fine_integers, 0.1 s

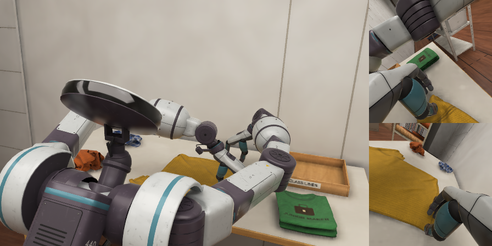R 984 -121 841, 0 -1 -100, 11 99 -1, 26, tips 21 35 153, 30 81 155, 6 81 154. L 662 -191 851, 0 0 -100, -8 100 0, 36, tips 22 -30 153, 30 -86 154, 6 -86 154. Base. Camera -482 -473 1487, 88 37 -30, 40 -92 3
98378,-12079,84066,-1758,-31357,103,2554,2129,3536,15280,2984,8125,15453,605,8136,15430,66170,-19150,85101,1215,-31365,0,3608,2164,-2951,15323,2983,-8593,15426,569,-8605,15417,0,0,0

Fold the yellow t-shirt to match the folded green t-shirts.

98576,-12073,82666,-1756,-31351,105,2544,2134,3504,15287,2979,8078,15462,607,8156,15438,66264,-19047,83001,1218,-31352,1,3632,2176,-2931,15325,2980,-8680,15460,641,-8612,15469,11,0,0
